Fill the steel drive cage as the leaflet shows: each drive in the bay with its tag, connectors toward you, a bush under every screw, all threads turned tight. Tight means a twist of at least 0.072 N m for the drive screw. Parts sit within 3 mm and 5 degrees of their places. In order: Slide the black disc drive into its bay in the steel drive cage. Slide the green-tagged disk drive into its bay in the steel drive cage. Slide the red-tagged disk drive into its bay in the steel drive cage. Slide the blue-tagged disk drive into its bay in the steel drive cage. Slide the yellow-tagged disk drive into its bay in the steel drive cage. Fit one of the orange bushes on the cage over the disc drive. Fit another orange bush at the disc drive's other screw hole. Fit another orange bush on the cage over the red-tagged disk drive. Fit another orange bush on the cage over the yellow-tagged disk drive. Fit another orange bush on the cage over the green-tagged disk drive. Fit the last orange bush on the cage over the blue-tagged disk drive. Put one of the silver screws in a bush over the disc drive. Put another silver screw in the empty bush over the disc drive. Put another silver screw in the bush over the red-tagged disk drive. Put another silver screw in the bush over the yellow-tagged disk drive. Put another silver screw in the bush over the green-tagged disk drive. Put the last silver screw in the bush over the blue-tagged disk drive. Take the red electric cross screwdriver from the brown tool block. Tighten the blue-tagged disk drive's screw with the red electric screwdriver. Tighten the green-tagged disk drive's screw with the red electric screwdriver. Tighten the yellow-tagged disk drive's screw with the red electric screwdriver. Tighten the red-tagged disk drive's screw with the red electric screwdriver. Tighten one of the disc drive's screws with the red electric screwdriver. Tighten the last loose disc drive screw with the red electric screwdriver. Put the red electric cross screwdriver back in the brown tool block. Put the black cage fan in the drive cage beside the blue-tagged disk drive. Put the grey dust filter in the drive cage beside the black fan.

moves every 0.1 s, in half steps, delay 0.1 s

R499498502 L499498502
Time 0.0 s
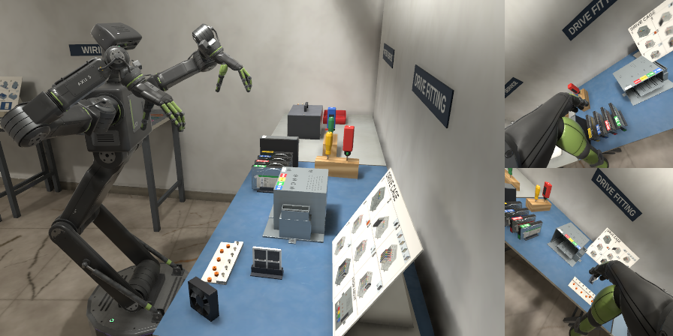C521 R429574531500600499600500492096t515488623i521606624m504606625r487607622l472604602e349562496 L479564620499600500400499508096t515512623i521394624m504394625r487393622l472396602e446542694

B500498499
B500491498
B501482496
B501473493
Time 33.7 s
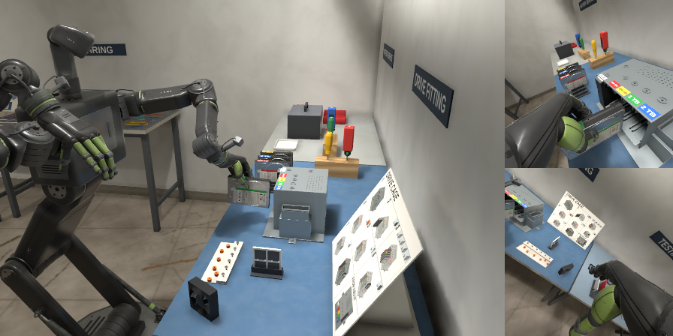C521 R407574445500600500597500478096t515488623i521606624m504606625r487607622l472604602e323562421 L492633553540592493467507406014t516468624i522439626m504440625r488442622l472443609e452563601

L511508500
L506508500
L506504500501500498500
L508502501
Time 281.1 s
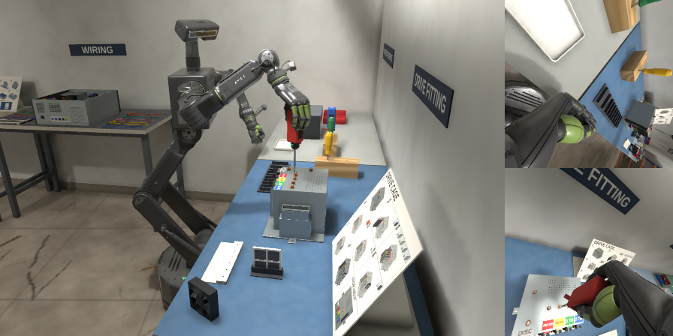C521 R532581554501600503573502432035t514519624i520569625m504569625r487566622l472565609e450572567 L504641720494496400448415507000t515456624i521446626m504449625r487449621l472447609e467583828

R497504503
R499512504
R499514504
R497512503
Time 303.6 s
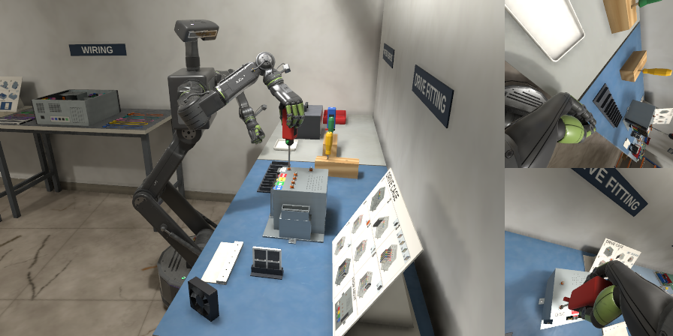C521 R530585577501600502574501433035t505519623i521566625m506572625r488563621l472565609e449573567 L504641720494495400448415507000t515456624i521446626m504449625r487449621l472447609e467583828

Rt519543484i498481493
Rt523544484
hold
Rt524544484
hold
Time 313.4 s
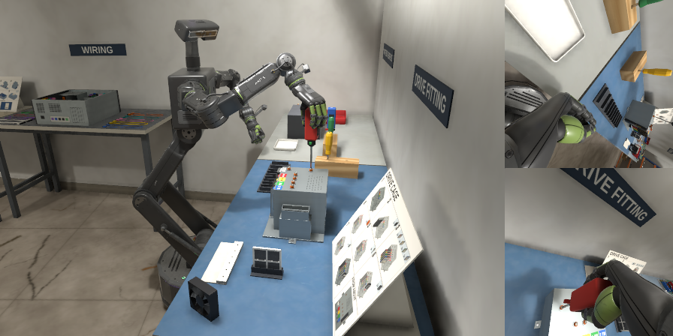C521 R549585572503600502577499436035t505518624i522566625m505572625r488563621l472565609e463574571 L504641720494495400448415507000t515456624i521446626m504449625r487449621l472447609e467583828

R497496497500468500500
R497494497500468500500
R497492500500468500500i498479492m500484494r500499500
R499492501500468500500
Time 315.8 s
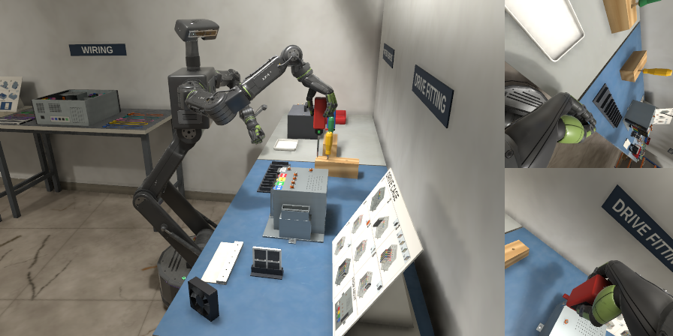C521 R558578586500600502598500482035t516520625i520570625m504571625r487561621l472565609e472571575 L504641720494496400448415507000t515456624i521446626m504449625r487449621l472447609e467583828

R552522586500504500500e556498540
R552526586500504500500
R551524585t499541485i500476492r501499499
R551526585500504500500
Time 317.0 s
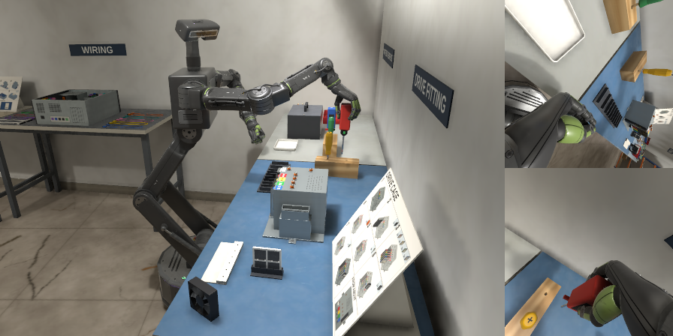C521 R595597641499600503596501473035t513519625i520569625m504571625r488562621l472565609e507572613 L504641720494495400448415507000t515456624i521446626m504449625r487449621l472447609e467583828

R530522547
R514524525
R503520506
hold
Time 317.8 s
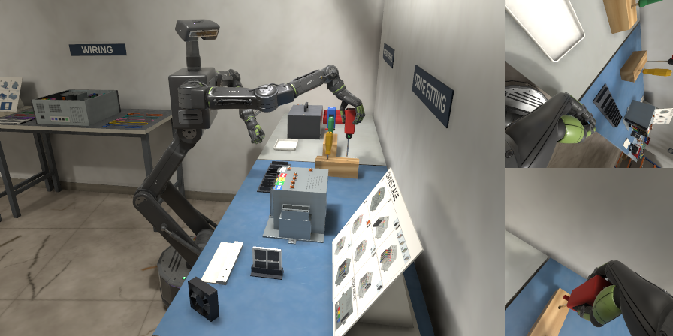C521 R602604653499600503596502471035t514519625i520569625m504571625r488562621l472565609e511574627 L504641721494495400448415507000t515456624i521446626m504449625r487449621l472447609e467583828

R497496497
R497496494
hold
hold
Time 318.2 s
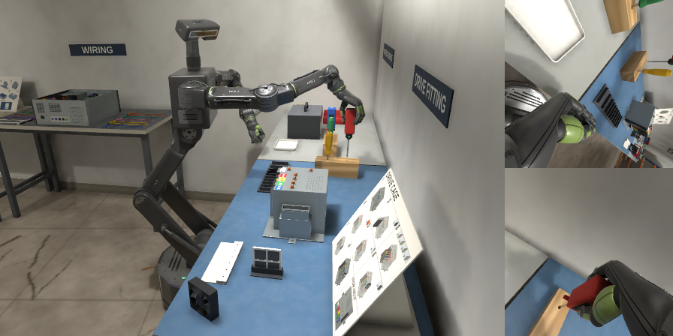C521 R603604653499600503596501471035t514519625i520569625m504571625r488562621l472565609e511574627 L504641721494495400448415507000t515456624i521446626m504449625r487449621l472447609e467583828

hold
R493498501497500497500
R491504506496502496500
R491508506
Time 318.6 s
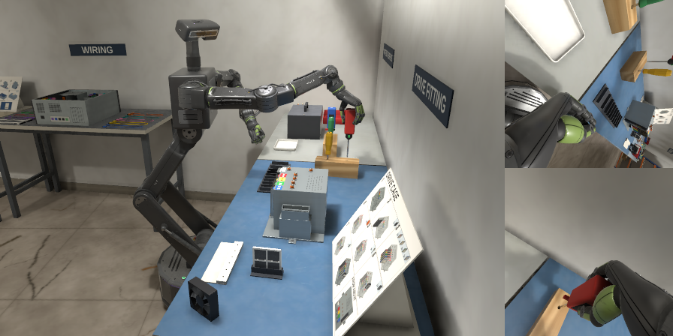C521 R602605653500600501596500471035t514519625i520569625m504571625r488562621l472565609e511574627 L504641721494495400448415507000t515456624i521446626m504449625r487449621l472447609e467583828

R494510503499500499500
R497510500
R496508499
R496502499t504542484
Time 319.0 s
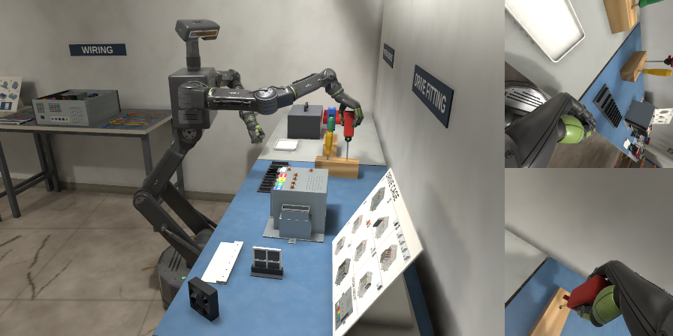C521 R602608654501600500596499470035t514519625i520569625m504571625r488562621l472565609e511577626 L504641721494495400448415507000t515456624i521446626m504449625r487449621l472447609e467583828

hold
hold
R497508500
R497522500
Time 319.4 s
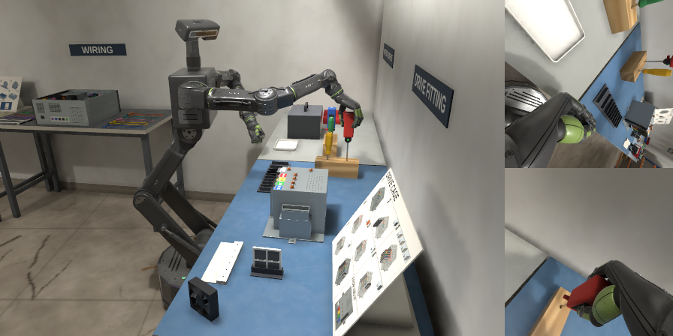C521 R602609654501600500596499470035t515519625i520569625m504571625r488561621l472565609e511577626 L504641721494495400448415507000t515456624i521446626m504449625r487449621l472447609e467583828

R497536497
R497542497
R497540497
R497532497
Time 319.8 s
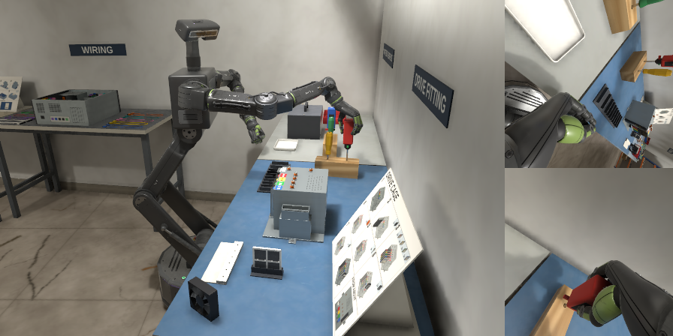C521 R602618654501600500596499470035t515519625i520569625m504570625r488561621l472565609e510581625 L504641721494495400448415507000t515456624i521446626m504449625r487449621l472447609e467583828

R496524499r500498500
R496516499
hold
R497500500r501500500
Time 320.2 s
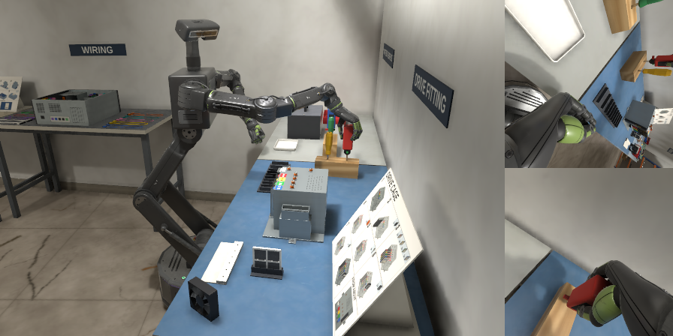C521 R602623654501600500596499470035t515519625i520569625m504571625r487561621l472565609e510584625 L504641721494495400448415507000t515456624i521446626m504449625r487449621l472447609e467583828

Re501492501
R497496500
Rr501498499
hold
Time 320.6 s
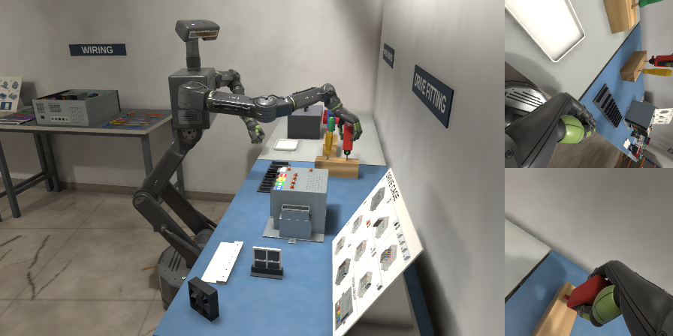C521 R602623654501600500595499470035t515519625i520569625m504571625r487561621l472565609e510584625 L504641721494495400448415507000t515456624i521446626m504449625r487449621l472447609e467583828

R497500500
R497502500r501497499
hold
R497502500
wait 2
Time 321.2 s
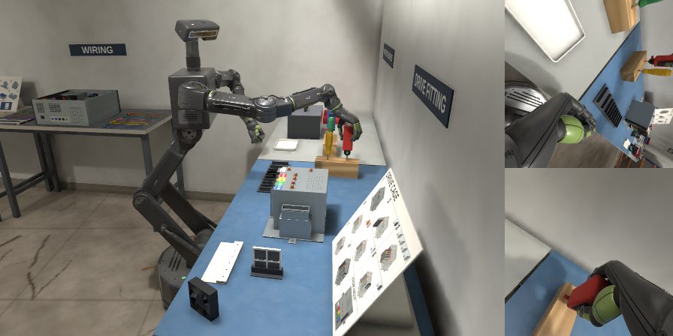C521 R602624654502600500595499470035t515519625i520569625m504570625r488561621l472565609e510584625 L504641721494495400448415507000t515456624i521446626m504449625r487449621l472447609e467583828

Rt501533490i500482494m500487495r500498500 L484498499
R497498497t500511498i500494499m500495499r500499500 L469498500
R497496497t500499500i500501500m500501500r500501500l500501500 L456498501
R497492497t500497500i500503500m500503500r500504500l500504500 L449498500
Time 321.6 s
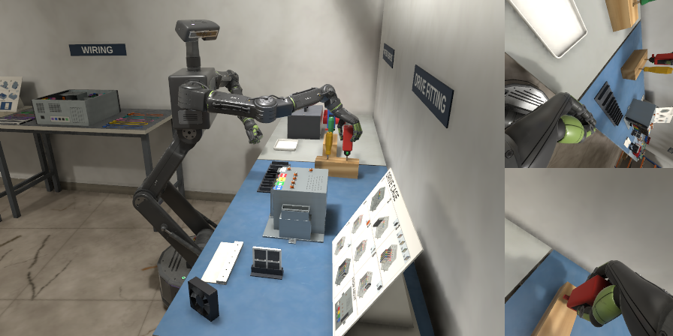C521 R602624654501600500596499470037t514518625i520570625m503571625r487561621l472565609e510584624 L500641721494496400448415507000t515456624i521446626m504449625r487449621l472447609e464584829

R497478500t500496500i500505500m500505500r500506500l500506500 L455498500
R499462499t501486499i500517500m500517500r500518501l499521500 L466498500
R497444497t501488499i500515500m500516500r500527500l499520500 L482498499
R497432497t501493500i500510500m500508500r501522500l501514499
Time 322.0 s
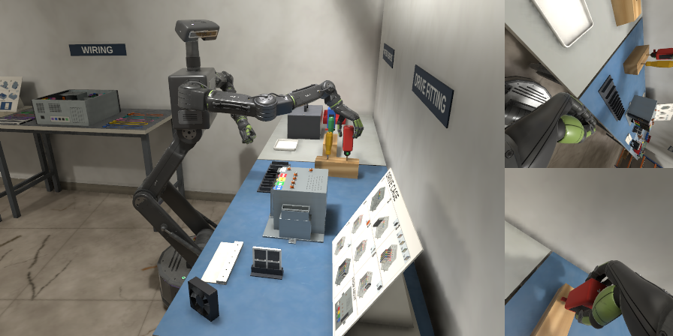C521 R602617654502600500596499470064t515506624i521585626m503586625r487579622l471585610e510581625 L491641721494496400448415507000t515456624i521446626m504449625r487449621l472447609e455586831

R497424497t500501500i500502500r501509500l502504499
R499418496r500499500
R497418497
R497426497
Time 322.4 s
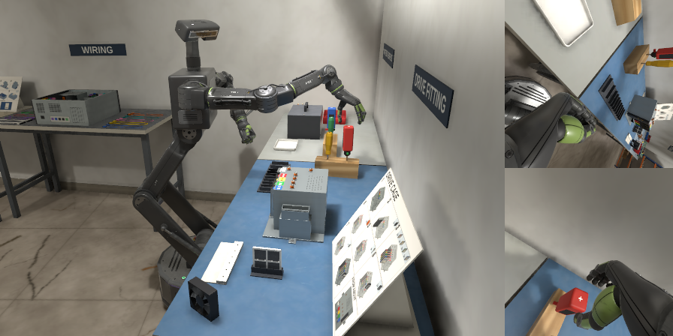C521 R602602654501600500596499470065t515507624i521587626m503586625r488588621l473589609e511574626 L491641721494496400448415507000t515456624i521446626m504449625r487449621l472447609e455586831

R497444497
R497460497
R499480499
hold
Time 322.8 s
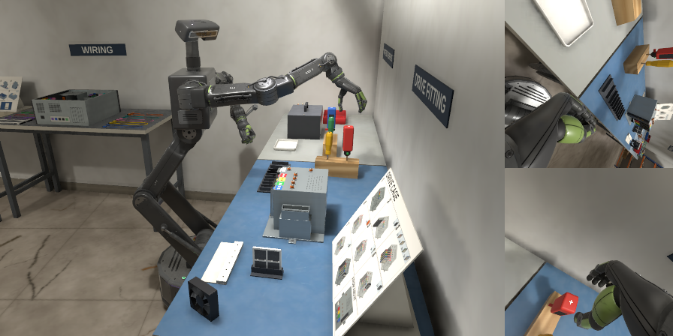C521 R601591654501600500596499471064t515507624i521587626m503586625r487587621l473589609e511568629 L491641721494495400448415507000t515456624i521446626m504449625r487449621l472447609e455586831

hold
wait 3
R497498494 L497498497
hold
R497498497
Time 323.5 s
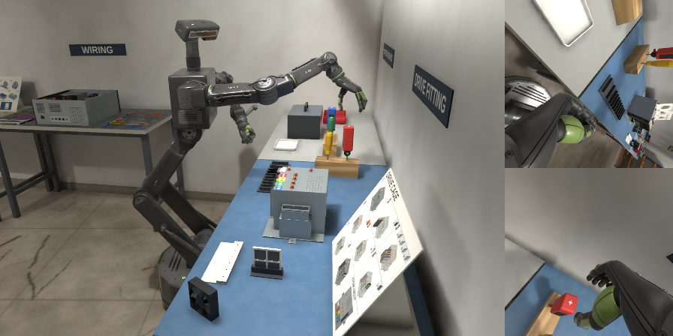C521 R602591653501600500596499471064t515507624i521587626m503586625r487587621l473589609e511567629 L491641721494495400448415507000t515456624i521446626m504449625r487449621l472447609e455586831

hold
hold
B500498499
B500493495
B500484490
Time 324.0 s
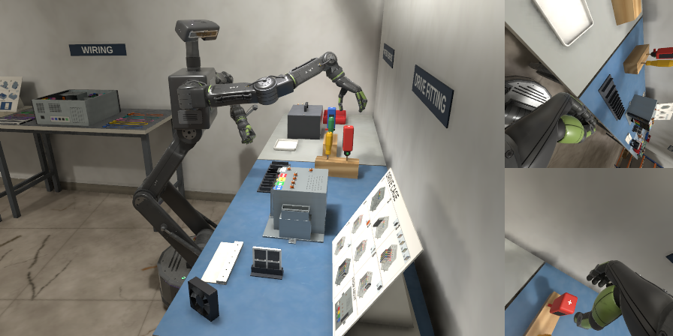C521 R601591652501600500595499470064t515507624i521587626m503586625r487587621l473589609e511567628 L492641720494495400448415507000t515456624i521446626m504449625r487449621l472447609e456586830

R497500492 B500476485
B500468481
L496498490 B500461476
B500453472
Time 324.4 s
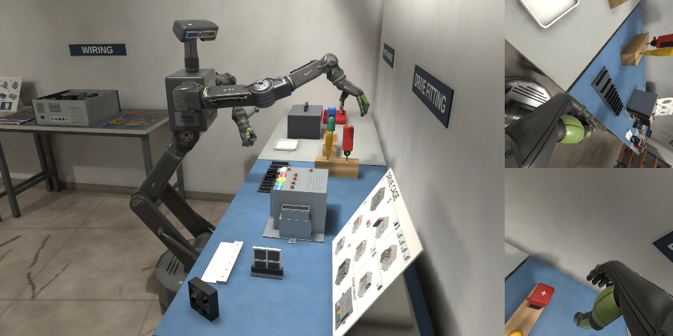C521 R597591628501600500593499465064t515507624i521587626m503586625r487587621l473589609e505567609 L492641703488495401449415510000t515456624i521446626m504449625r487449621l472447609e462587814

B499448469
B499444466
B499439462
B499436460
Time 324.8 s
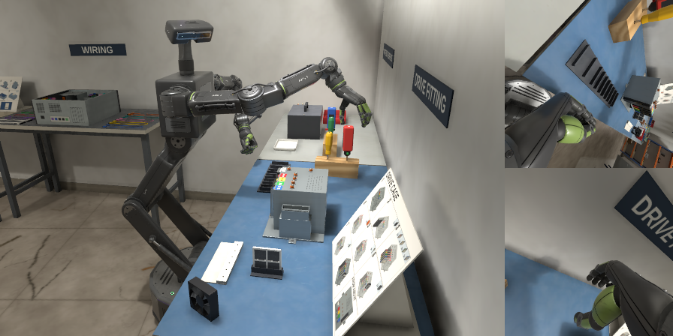C521 R589591592501600500590499456064t515507624i521587626m503586625r487587621l473589609e497567586 L490641676479495402450415515000t515456624i521446626m504449625r487449621l472447609e469587794

B498434459
B498432458
B498432458
B498431458
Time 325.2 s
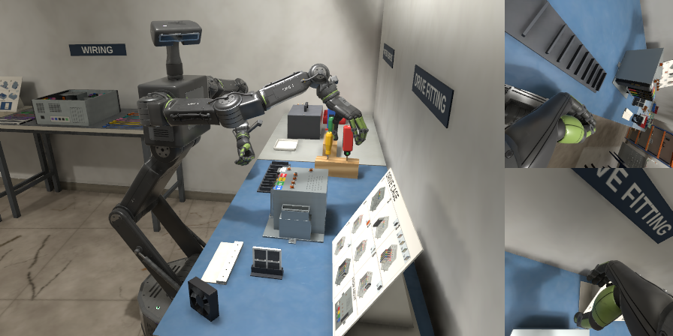C521 R571591542501600500584499445064t515507624i521587626m503586625r487587621l473589609e480567549 L483641638467495406452415521000t515456624i521446626m504449625r487449621l472447609e478587759

B499433459
B499437461
B499440462
B499444466
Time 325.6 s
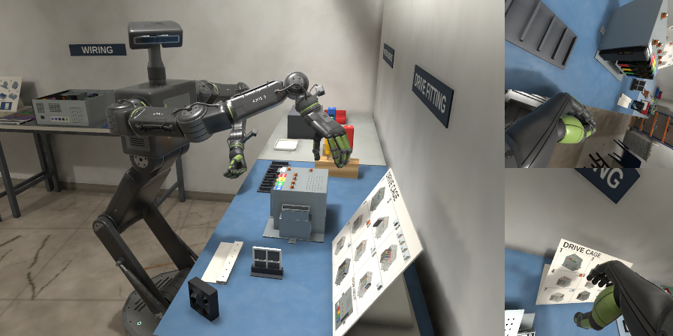C521 R547591497501600500576499435064t515507624i521587626m503586625r487587621l473589609e457567514 L472641602455496411455415527000t515456624i521446626m504449625r487449621l472447609e482586722

B499449469
B499456473
B500463477
B500470481
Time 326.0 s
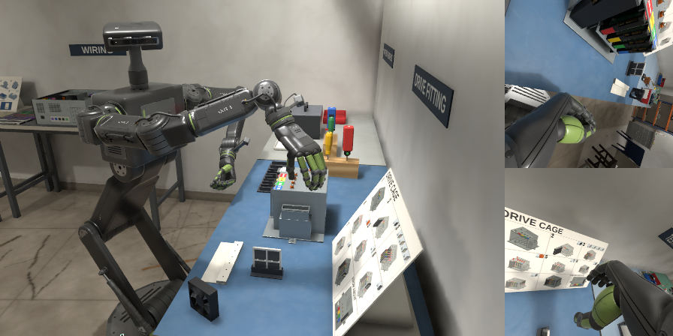C521 R526591465502600500570499429064t515507624i521587626m503586625r487587621l473589609e437567489 L461641577447496415457415531000t515456624i521446626m504449625r487449621l472447609e482586694

B500477486
B500485491
B500493496
hold
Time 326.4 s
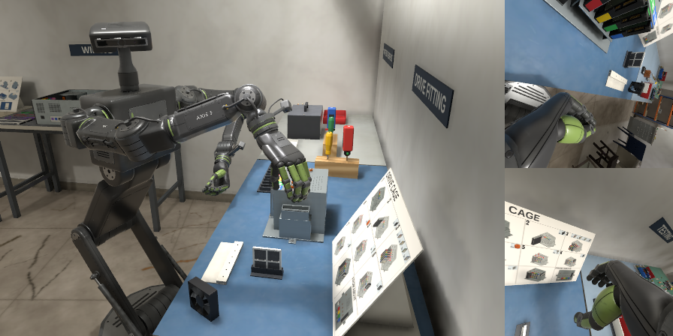C521 R516591452502600500567499426064t515507624i521587626m503586625r487587621l473589609e427567479 L456641567444496417459415532000t515456624i521446626m504449625r487449621l472447609e481586681

hold
hold
hold
hold
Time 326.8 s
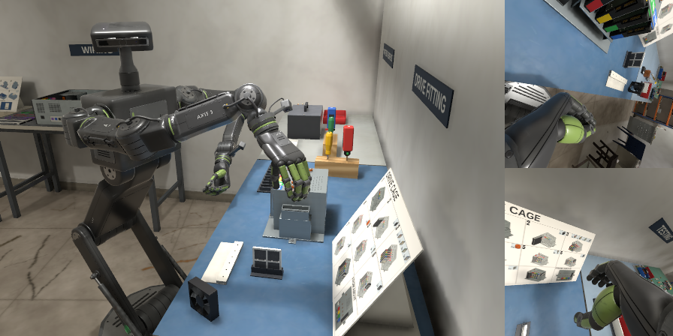C521 R517591453501600500567499426064t515507624i521587626m503586625r487587621l473589609e427567478 L457641568444495417459415533000t515456624i521446626m504449625r487449621l472447609e481586681

hold
hold
hold
hold
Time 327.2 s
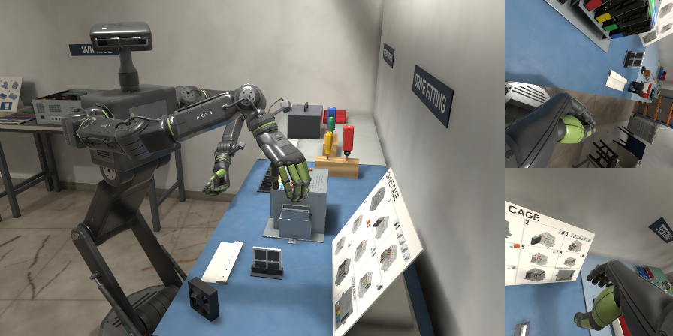C521 R517591453501600500567499426064t515507624i521587626m503586625r487587621l473589609e427567478 L456641567444495417459415532000t515456624i521446626m504449625r487449621l472447609e481587681

hold
E514505
E542514
E576524
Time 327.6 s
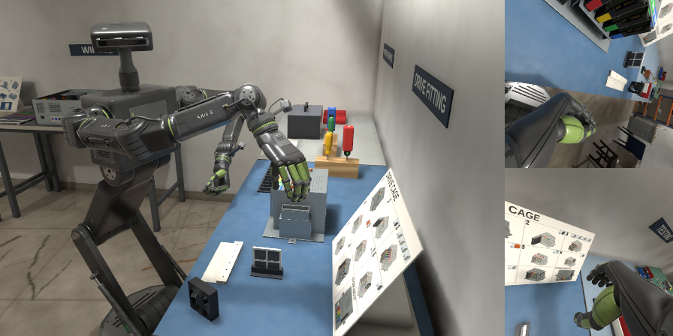C521 R517591453501600500567499426064t515507624i521587626m503586625r487587621l473589609e427567478 L456641567444495417459415532000t515456624i521446626m504449625r487449621l472447609e481586681

E603533
E616536
E609534
E585527
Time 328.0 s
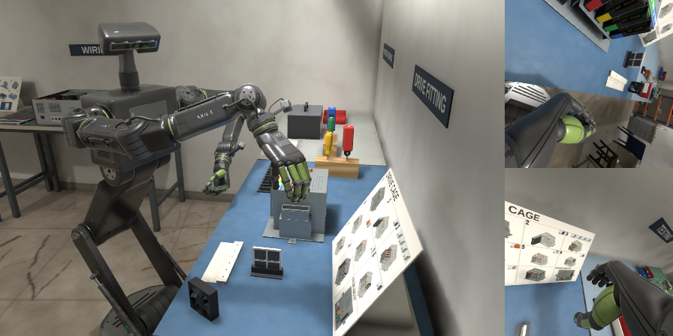C521 R517591453501600500567499426064t515507624i521587626m503586625r487587621l473589609e427567478 L456641567444495417459415532000t515456624i521446626m504449625r487449621l472447609e481586681

hold
hold
hold
hold
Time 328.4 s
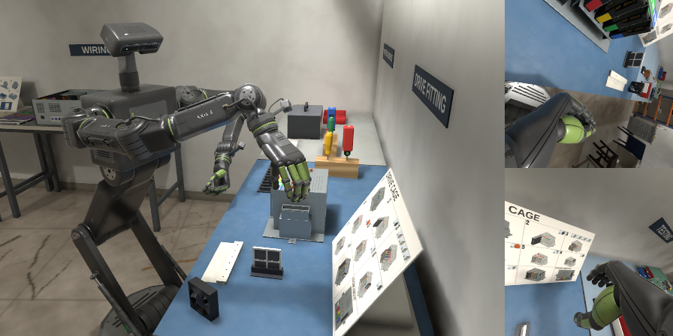C521 R517591453501600500567499426064t515507624i521587626m503586625r487587621l473589609e427567478 L456641567444495417459415532000t515456624i521446626m504449625r487449621l472447609e481586681

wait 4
Rt500497500i499504500m501492498r500497500
Rt500491500i498510500m501477487r500482494l501489501
Rt500485500i496516499m502461466r502459475l504464494
Rt500484499i495514498m502469459r502459456l507451470
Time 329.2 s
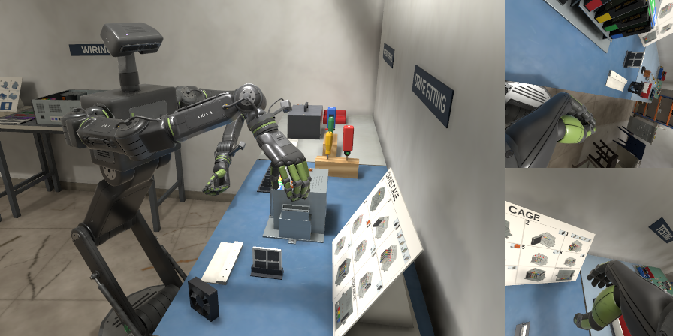C521 R517591453501600500567499426064t515504624i520591626m504576622r487581620l473586610e427567478 L456641567444495417459415532000t515456624i521446626m504449625r487449621l472447609e481586681

Ri497508498m502483465r504474457l505465453
Rr502494473l502488460
Rm500499492r500499491l500501479
Rm500499497r500500494l501500495
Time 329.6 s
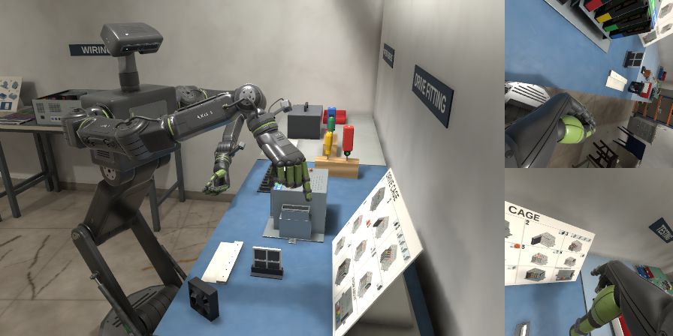C521 R517591453501600500567499426071t515489623i515605624m506544577r490540572l479538566e427567478 L456641567444495417459415532000t515456624i521446626m504449625r487449621l472447609e481586681

R492502499t500505501i500499500l501500498
R482512496t500513503i500491502m500500498l500501498
R468524493500498500500t500503501i500497501m499500500l500501499
R450538489m500500501
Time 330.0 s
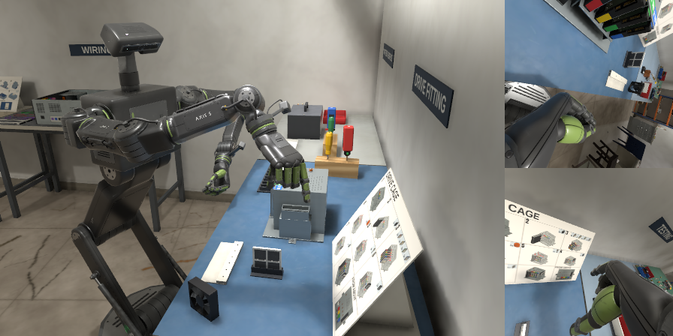C521 R515593453501600499567499426061t515496625i515600625m506544574r490540567l479539560e423570474 L456641567444495417459415532000t515456624i521446626m504449625r487449621l472447609e481587681

R438550485502498499500m500500501
R428558482503496500500
R424562483t500499500
R421566483501496502500
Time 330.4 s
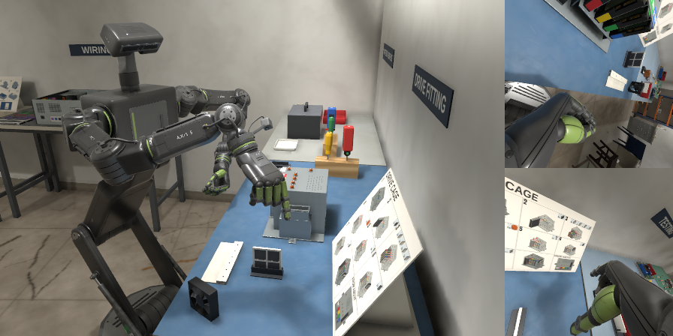C521 R501605449501600500569499428065t515492624i515602625m506544574r490540567l479539560e408581463 L456641567444496417459415532000t515456624i521446626m504449625r487449621l472447609e481587681

R422564484
R422564484503496500500e417534471
R422564484503496500500e415526475
R423564482501496502500
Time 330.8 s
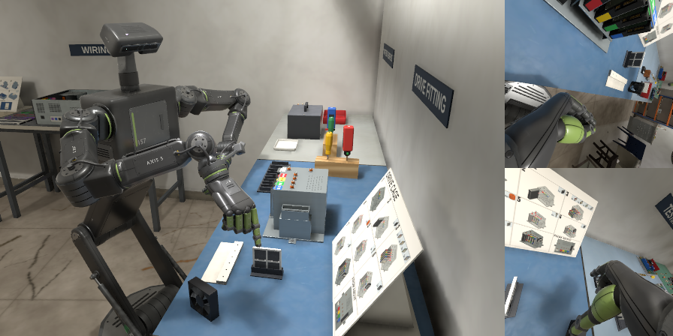C521 R484620446501600500571499429066t515492624i515602625m506544574r490540567l479539560e389589456 L456641567444496417459415532000t515456624i521446626m504449625r487449621l472447609e481587681

R424564483501496502500
R431558486
R442548488500498500500
R457534491500498500500
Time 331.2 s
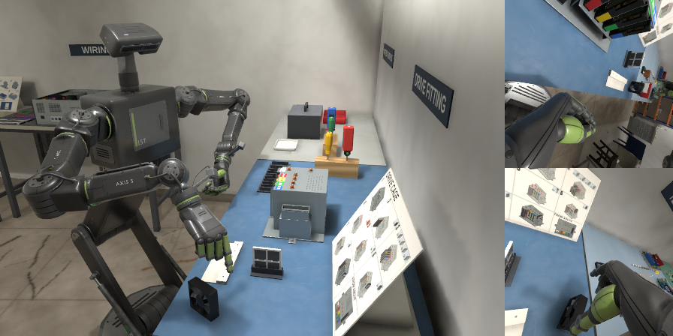C521 R470632443500600501572500431066t515492624i515602625m506544574r490540567l479539560e376593454 L456641567444496417459415532000t515456624i521446626m504449625r487449621l472447609e481587681

R471522494
R486508498
hold
hold
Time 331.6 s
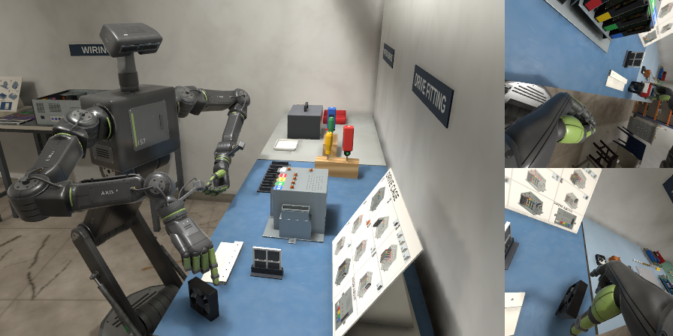C521 R464638441501600500573500432066t515492624i515602625m506544574r490540567l479539560e369594454 L456641567444496417459415532000t515456624i521446626m504449625r487449621l472447609e481587680

hold
hold
hold
R501496502
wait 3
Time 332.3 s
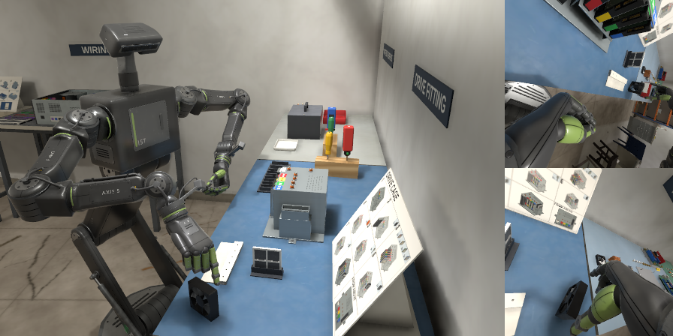C521 R464637441500600501573500432066t515492624i515602625m506544574r490540567l479539560e369594454 L456641567444496417459415532000t515456624i521446626m504449625r487449621l472447609e481587680

R499514498
R499532496
R499542496
R500540500
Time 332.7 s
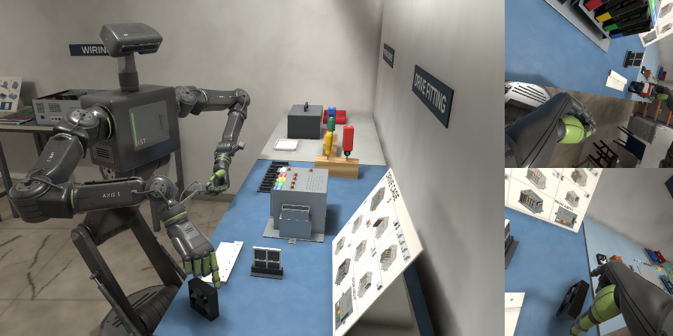C521 R464642440500600501573500431066t515492624i515602625m506544574r490540567l479539560e369596455 L456641567444496417459415532000t515456624i521446626m504449625r487449621l472447609e481587680

R498538501
R498532501
R498518501
hold
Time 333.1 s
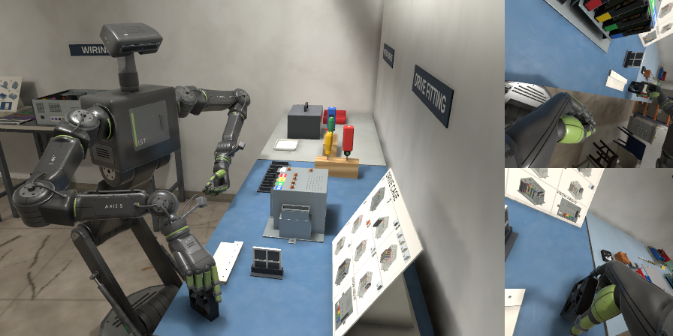C521 R464650440500600501573500431066t515492624i515602625m506544574r490540567l479539560e370599456 L456641567444496417459415532000t515456624i521446626m504449625r487449621l472447609e481587680

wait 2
Rt500505500i499494500
R497498500
Rt501500500i500495500
Rt500504502i500497501r500500499
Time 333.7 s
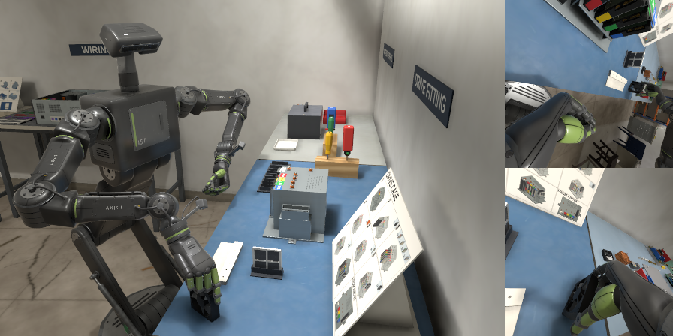C521 R464650440500600501573500431062t515493623i515597625m506544574r490540567l479539560e370599456 L456641567444496417459415532000t515456624i521446626m504449625r487449621l472447609e481587680

Rt500512504i501488503m500500497r500500497l500500498
Rt500521503i501480502
Rt500520503i501478502m500500497r500500497l501500497
Rt500519502i501479501m500500497r500500497l501501497
